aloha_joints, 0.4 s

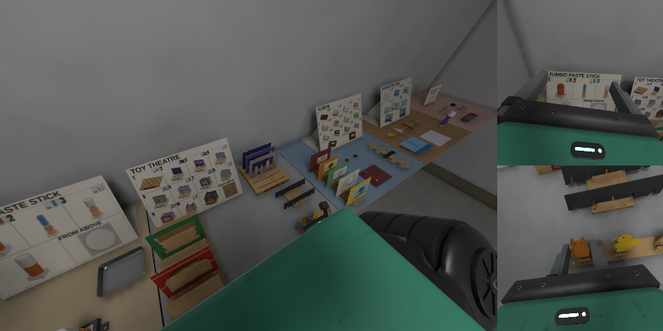R joints -50 10 25 134 -145 47 -13, 281 -406 48, 67 -1 -74, -1 -100 0, 36. L joints 13 36 49 132 -116 91 -8, 467 517 482, 95 -11 -29, -13 -99 -5, 110. Torso joints 737. Base. Head -30 46. Camera 121 -40 729, 60 -35 -72, -50 -86 0
[0.224, 0.634, 0.854, 2.297, -2.022, 1.582, -0.147, 1.00, -0.880, 0.179, 0.444, 2.337, -2.539, 0.819, -0.230, 0.32, 0.737, 0.000, 0.000, 0.000, -0.527, 0.799]

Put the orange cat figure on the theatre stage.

[0.224, 0.634, 0.854, 2.297, -2.023, 1.582, -0.147, 1.00, -0.883, 0.182, 0.445, 2.335, -2.527, 0.813, -0.232, 0.24, 0.737, 0.000, 0.000, 0.000, -0.527, 0.800]
